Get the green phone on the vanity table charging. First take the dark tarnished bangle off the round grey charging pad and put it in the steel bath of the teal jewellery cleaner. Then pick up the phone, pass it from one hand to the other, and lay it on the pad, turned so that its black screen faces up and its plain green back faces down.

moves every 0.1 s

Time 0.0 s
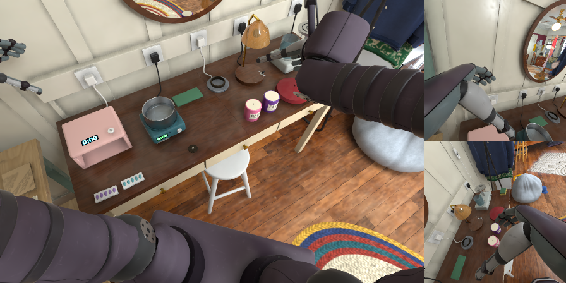C557 R545597380449566555585529544114t515476637i521609641m504609641r487610636l472611618e577531249 L386590361553564556549531418114t515524637i521391641m504391641r487390636l472389618e433531257

R501499499 L501499499
Lm500502500
Li498500500m500520499r500512501l500503502
Li496500500m500552482r501549491l498528508
Li495500500m502564459r502570464l501567494
Li496500500m503546445r503557438l505574459
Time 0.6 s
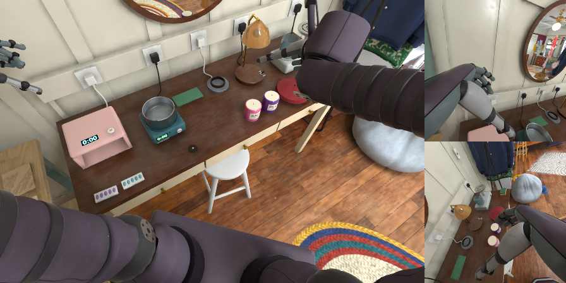C557 R545597380449566555585529544114t515476637i521609641m504609641r487610636l472611618e577531249 L386590361553564556549531418091t515525637i517391641m504446620r489443623l471427625e433531257

Lr502526453l506541441
Lr502504475l504509458
Lm500501495r501499491l501497484
Lt500499500i500501500r500499495l501499494
L508503504500501503500t500489502i500512500m500500499
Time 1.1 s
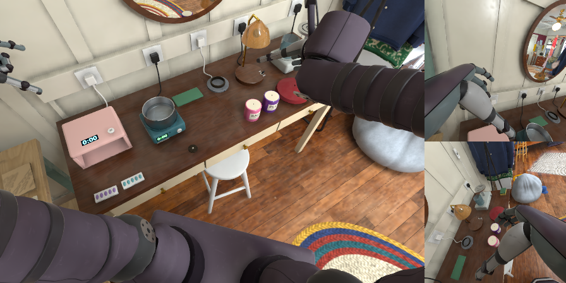C557 R545597380449566555585529544114t515476637i521609641m504609641r487610636l472611618e577531249 L386590361553564556549531418082t515525637i515391641m507465580r491468571l477468566e433531257

L519509513500503506500t500486502i500512500
L533516523500506511500t500485502i500512500
L544521532499508515500i500512500
L552525537499509517500i500512500
L555527539499509518500i500512500
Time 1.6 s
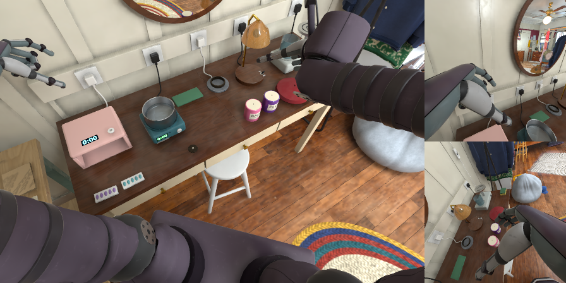C557 R545597380449566555585529544114t515476637i521609641m504609641r487610636l472611618e577531249 L396596369548570552540536415053t515506643i515410641m507465580r491468570l478468563e432531258

L557528539499510519500t500496498i500512500
L557528539499510519500t500491499i500512500
L557528540499510519500t500489500i500512500
L556528540500509519500t500489500i500512500
L557528539500509519500t500491500i500507500
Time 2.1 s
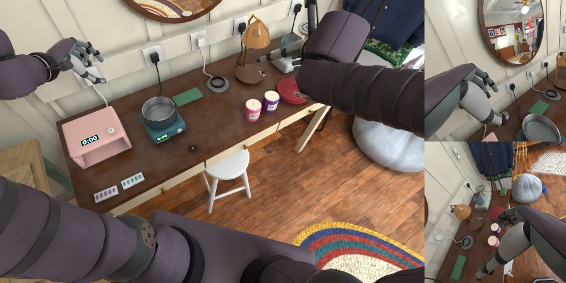C557 R545597380449566555585529544114t515476637i521609641m504609641r487610636l472611618e577531249 L419609386534583545516542411031t515495640i515432641m507465580r491468570l478468563e429532265

L557529539499509519500t500493500i500505500
L557528539499510519500t500493500i500503500
L557528539499510519500t500492500
L557528539500510519500t500491500
L557528539500510519500t500498500i500505499
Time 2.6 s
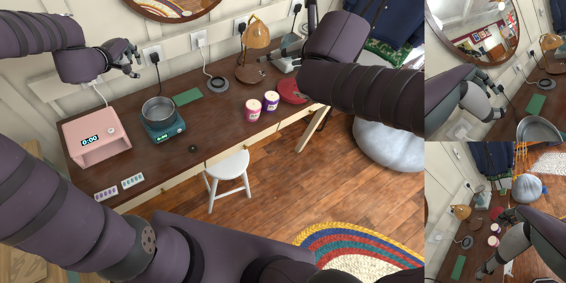C556 R549596385450566556586529542114t515476637i521609641m504609641r487610636l472611618e579530254 L442620407519590540494542409017t515483640i515437641m507465580r491468570l478468563e430534288

L557528539500509518500t500490498i501514496m500500497r500500497l500500497
L557528539500509518500t500495499i500505499m500500499r500500499l500500499
L557528539500509518500t500499500i500495501m500500501r500500501l500500501e524515556
L557527539500510519500e534516556
L557527539499510519500
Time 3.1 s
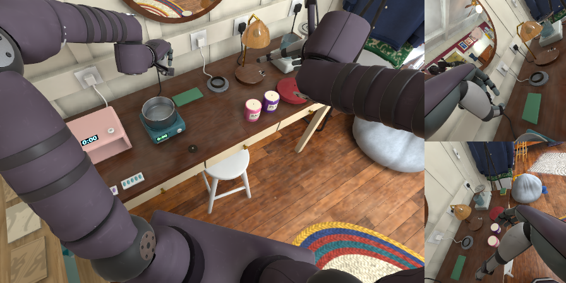C556 R549596385450566556586529543114t515476637i521609641m504609641r487610636l472611618e579530254 L466634424500593538470536412009t515477639i515440640m507465580r491468570l478468563e436539310

L557527539499510519500
L557528539499510519500
L556528540500510519500
L556529540500510519500
L555530539500510518500
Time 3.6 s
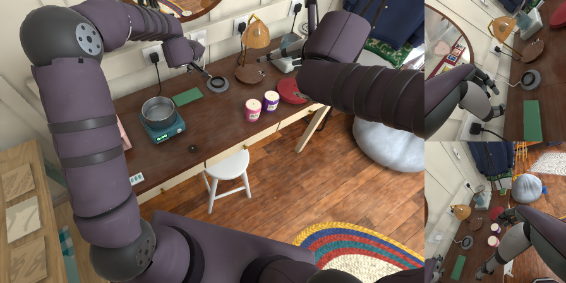C556 R549596385450566556586529542114t515476637i521609641m504609641r487610636l472611618e579530254 L487645440481590538450524417011t515478639i515439640m507465580r491468570l478468563e451550331

L553534539500510518500
L549539538500510518500
L543546536500510518500
L535552533500510518500
L523554527500508516500
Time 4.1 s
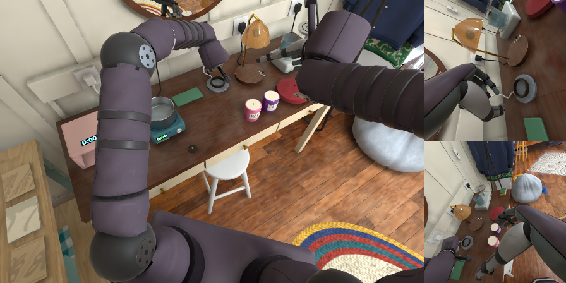C556 R549596385450566556586529542114t515476637i521609641m504609641r487610636l472611618e579530254 L504659453465585540436510424011t515478639i515439640m507465580r491468570l478468563e464571348

L511554521501507513500
L502546515501505509500
L497537510
L496525506
L497514502
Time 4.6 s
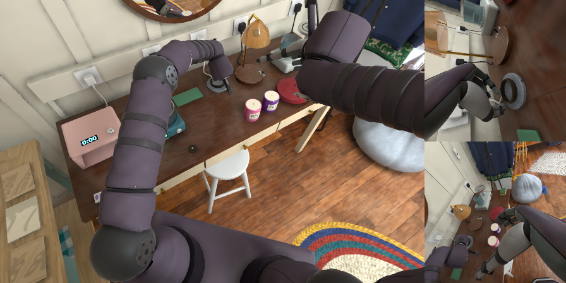C557 R549596385450566556586529543114t515476637i521609641m504609641r487610636l472611618e579530253 L508679461456579543430499429011t515478639i515439640m507465580r491468570l478468563e471587354

hold
hold
hold
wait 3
L499498498
hold
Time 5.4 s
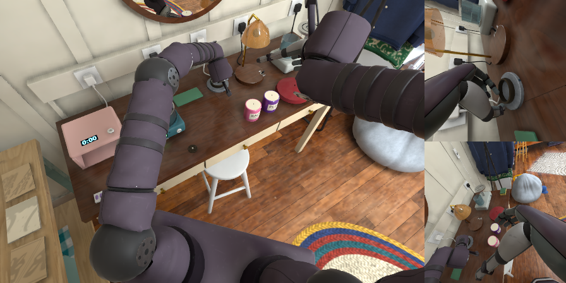C557 R549596385450566556586529543114t515476637i521609641m504609641r487610636l472611618e579530254 L507681461456579543430500429011t515478639i515439640m507465580r491468570l478468563e471588355

hold
hold
L499500499
L497507500
L495516501
L494521501
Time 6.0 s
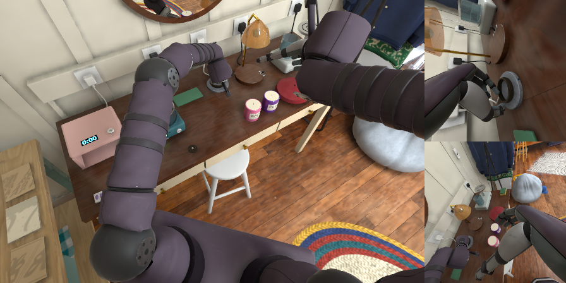C556 R549596385450566556586529543114t515476637i521609641m504609641r487610636l472611618e579530254 L507682461456579543430500429011t515478639i515439640m507465580r491468570l478468563e471589355

L495520501
L498514500
hold
hold
hold
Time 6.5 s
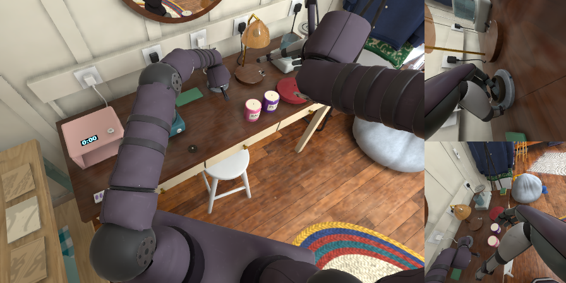C557 R549596385450566556586529543114t515476637i521609641m504609641r487610636l472611618e579530254 L506688462456579543430500429011t515478639i515439640m507465580r491468570l478468563e472592356

hold
Lt500495500i500504500
hold
Lt500495500i500504500
Lt500496500i500504500
Lt500497500i500504500
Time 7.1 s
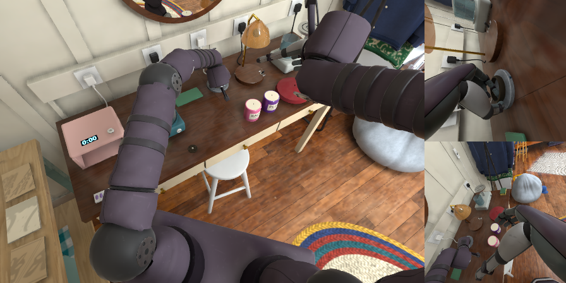C557 R549596385450566556586529543114t515476637i521609641m504609641r487610636l472611618e579530254 L506688462456579543430500429002t515472639i515443640m507465580r491468570l478468563e472592356

Lt500496500i500504500
Lt500496500i500505500
Lt500496500
Lt499496500i499505500
Lt499501500i499502500
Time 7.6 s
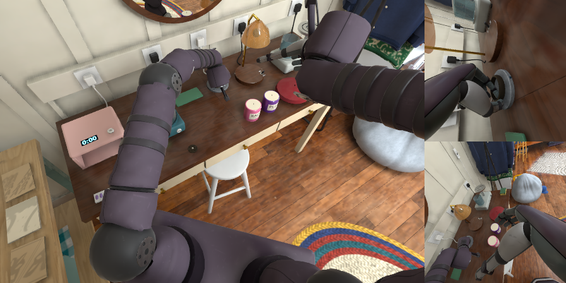C557 R549596385450566556586529543114t515476637i521609641m504609641r487610636l472611618e579530254 L506688462456579543430500429000t515467640i515449641m507465580r491468570l478468563e472592356

Lt500496499i500505498m500500499r500500499l500500499
Lt501491497i502509495m500500496r500500496l500500497
Lt502487496i503512494
Lm500500496r500500496l500500497
L498493498t501487496m500500496r500499496l500499497
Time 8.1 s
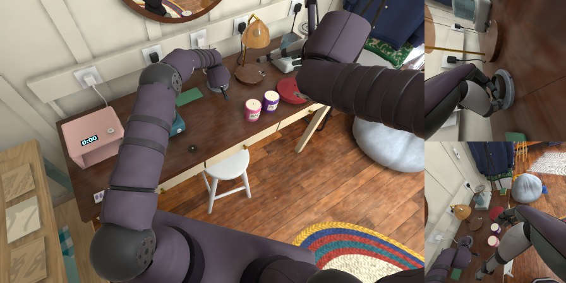C557 R549596385450566556586529543114t515476637i521609641m504609641r487610636l472611618e579530254 L506688462456579543430500429000t516466639i516451640m507465576r491468566l478468560e472592356

L497483496i501511495m500500496l500499497
L494469493500498499500m500500496r500499497l500499497e494475493
L492455491499496498500m500500496r500499497l500499497
L490445488498492497500
L488439486497488495500t502488496m500499496r500499497l500499497
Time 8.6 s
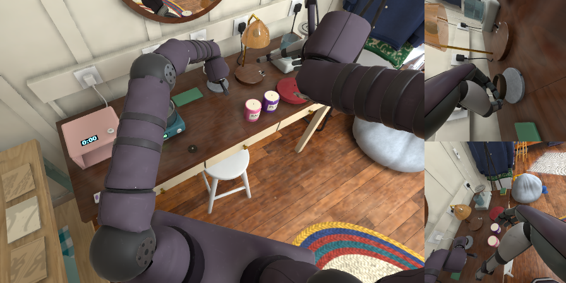C557 R549596385450566556586529543114t515476637i521609641m504609641r487610636l472611618e579530254 L503677459456580541432501427000t515466639i516451640m507465569r491466561l478466555e469583353

L484438482496485494500
L478440476495483493500
L471448469495482493500m500499499r500498499l499499499
L465458462495482492500
L459471456495482492500e477459470
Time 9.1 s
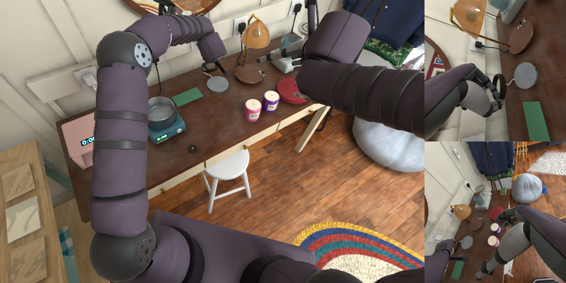C557 R549596385450566556586529543114t515476637i521609641m504609641r487610636l472611618e579530254 L495655449456586527450502414000t515465639i516451640m507463566r491463558l477465552e460566345

L455483453495482492500
L453491450494481493500
L453496449494481493500
L453498449494481493500
L452500449495482493500
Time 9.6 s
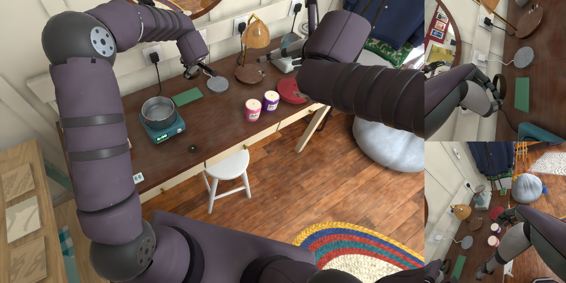C556 R549596385450566556586529543114t515476637i521609641m504609641r487610636l472611618e579530254 L479651432460591513470500405000t515465639i516451640m507463566r491463558l477465552e451552332

L451501449495482492500
L452502449495482492500
L454503451495482493500
L457503454495483493500
L462503459495485494500
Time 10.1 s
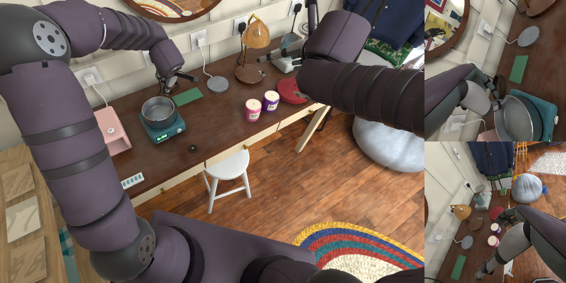C556 R549596385450566556586529543114t515476637i521609641m504609641r487610636l472611618e579530254 L459652410469595497496495400000t515465639i516451640m507463566r491463558l477465552e441544320

L468503466496488495500
L477502475497491497500
L487501485
Lt503488496
hold
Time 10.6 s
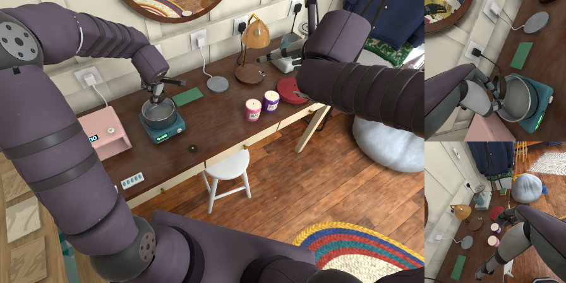C556 R549596385450566556586529543114t515476637i521609641m504609641r487610636l472611618e579530254 L450653401475596490507492401000t515465639i516451640m507463566r491463558l477465552e437541314

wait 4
L501499499
hold
hold
L501511499
L500523498
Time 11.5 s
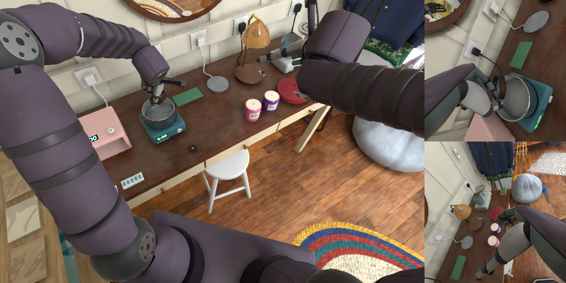C556 R549596385450566556586529543114t515476637i521609641m504609641r487610636l472611618e579530254 L450654401475596490508491401000t515465639i516451640m507463566r491463558l477465552e437541314

L500535498
L500540499
L500540499e513513526
L500538499
L500531499
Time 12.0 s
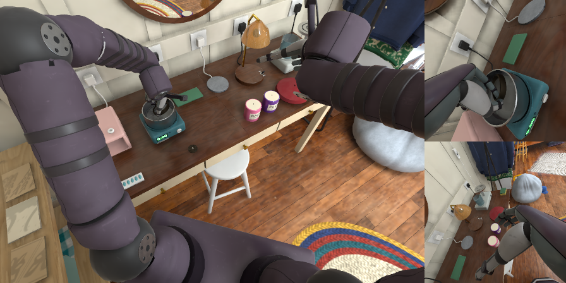C556 R549596385450566556586529543114t515476637i521609641m504609641r487610636l472611618e579530254 L450669401475596489508491401000t515465639i516451640m507463566r491463558l477465552e440546323

L501523499
L500513499t501488497
hold
hold
hold
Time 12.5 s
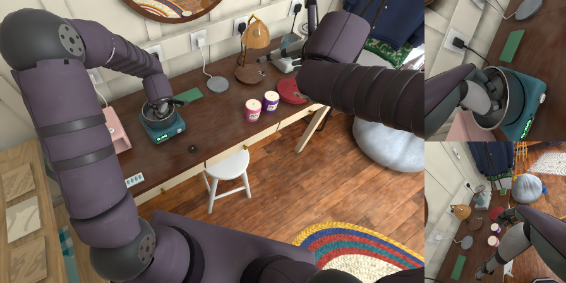C556 R549597385450566556586529543114t515476637i521609641m504609641r487610636l472611618e579530254 L450675401475596490508492401000t516466640i516451640m507463566r491463558l477465552e443548327

hold
L500500500
L500500501t500495498i501504498m500500502r500502502l501501502
L500499502t499509500i499490500m500500505r500504508l501502505
L500497503t499519500i499481501m500504510r500502507l501504508
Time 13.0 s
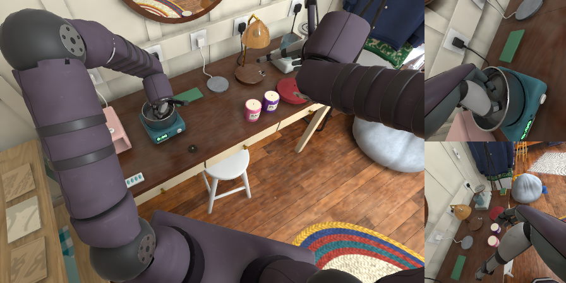C556 R549597385450566556586529543114t515476637i521609641m504609641r487610636l472611618e579530254 L450675401474596490508491401001t515470639i515446640m507463570r491467563l478467556e443549327

L500485503t499519500i499480501m499502510r500503508l501503507
L500470502i500489501m499500507r500501506l500501505
L500455502t500504500i500497500m500499504
L499446502m500500502
L499446502
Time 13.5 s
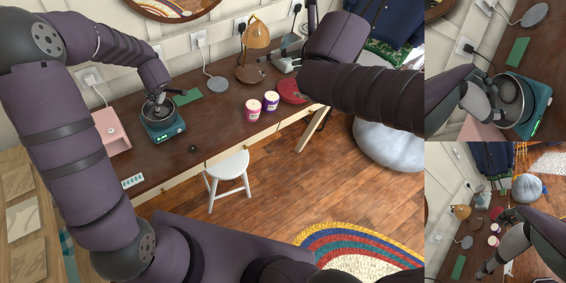C556 R549596385450566556586529543114t515476637i521609641m504609641r487610636l472611618e579530254 L450662403474596490508492401023t515486640i515431641m507465580r491468570l478468562e439545321

L500452502
L500467501
L500482500
hold
hold
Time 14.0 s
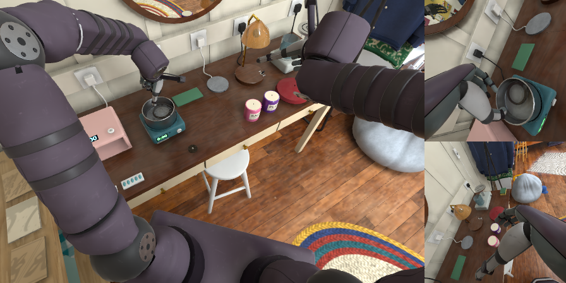C556 R549597385450566556586529543114t515476637i521609641m504609641r487610636l472611618e579530254 L450651403475596490507491401023t515486640i515431641m506465580r491468570l478468562e437542315

hold
hold
Lt500504501i501494501m500500505
Lt500515502i503481502m499496523
Lt500528500i505469501m498465551
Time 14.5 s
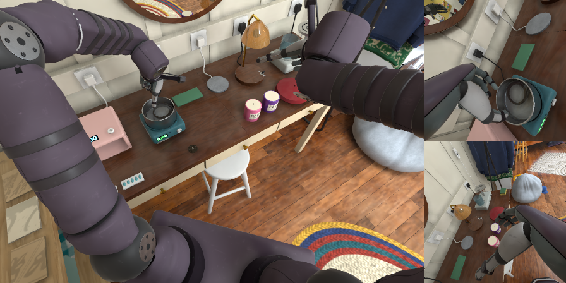C556 R549596385450566556586529543114t515476637i521609641m504609641r487610636l472611618e579530254 L450651403475596490507491401042t515497641i517416643m506463598r491468570l478468562e437541315

Lt501529498i507469499m499439552
Lt501522496i506480498m501435530
Lt500511497
Li501498499m501484499
Lm501495500
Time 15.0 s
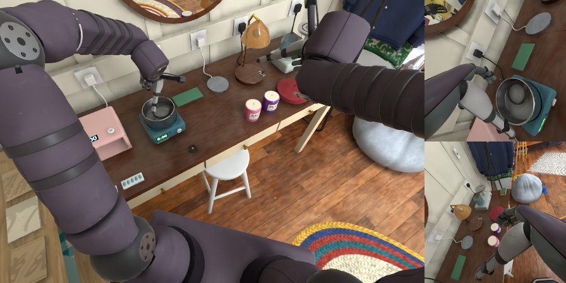C556 R549596385450566556586529543114t515476637i521609641m504609641r487610636l472611618e579530254 L450651403475596490507491401114t515525637i524391641m506392640r491468570l478468562e437541315

hold
Ri499500500m500492500r500498500 Lm500499500
Ri497500500m500463493r500475500l499490505
Ri495500500m501438470r501441483l499455506
Ri495500500m502444450r503432452l503425481
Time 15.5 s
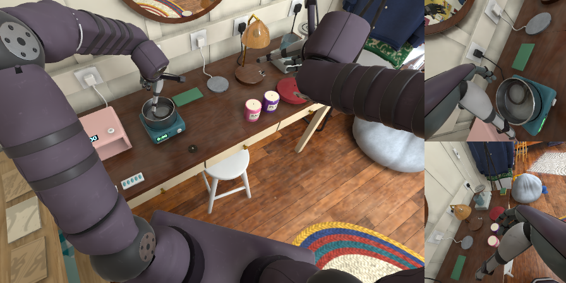C556 R549597385450566556586529543091t515475637i517609641m505554620r488561626l471576626e579530254 L450651403475596490507491401114t515525637i524391640m506390640r491468570l478468562e437541315

Rm502468452r504455440l506438447
Ri499500500r502484462l505473444
Rm501497490l503498471
Rm500499496r500500493l501502489
Rm500500498l501501495 L501499501t500494502i500506500m500506500
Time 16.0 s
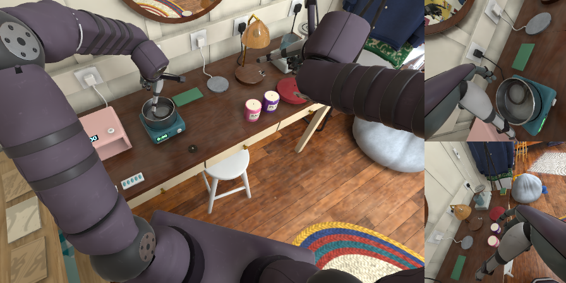C556 R549596385450566556586529543082t515475637i515609641m506535580r491532572l477532565e579530254 L450651403475596490507491401114t515525637i524391640m506391640r491468570l478468562e437541315

L506499510501498498500t500488502i500513500m500512500
L512498522502495497500t500486502i500512500m500512500
L518498536503491496500i500505500m500506500
L523499546504489495500t500498501m500500501r500500499
L526500553505488494500t500504500i500505500m500505500r501500500
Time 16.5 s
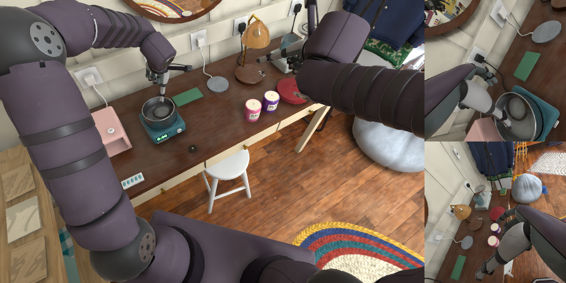C556 R549596385450566556586529543082t515475637i515609641m506535580r491532570l478532563e579530254 L455651413479597490515493401092t515510641i524403640m506403641r491468570l478468562e439545322

L527502556505487494500t500501499i500501500m500501500r501500500
L527509555505487494500t501500500i500504500m500504499r500500499l500500499
L526518551505487494500t500498499m500502500r499500500l500500501e527534541
L522532543506487493500t500498499l500500501
L517544535506487494500t500498499r500500501
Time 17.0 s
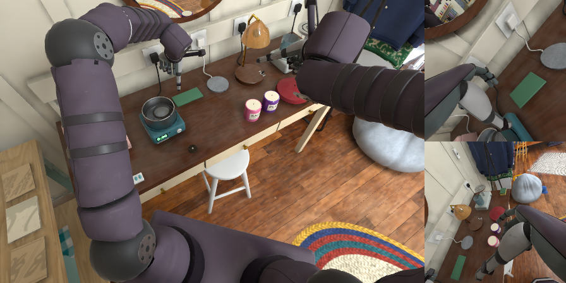C556 R549597385450566556586529543082t515475637i515609641m506535580r491532570l478532563e579530254 L466656434489599493532497405087t515510640i524408640m506407640r491468570l478469563e448557337

L512553526506487494500i500502500m500502500
L509556519506487494500t500493501i500504500m500505500r500500498l500499498
L507554514506488494500t500499500i500499500m501500500r500501500l500500499
L505548510505490495500i500498500m500498500r500500501
L504539508504493497500r500500501l500500501
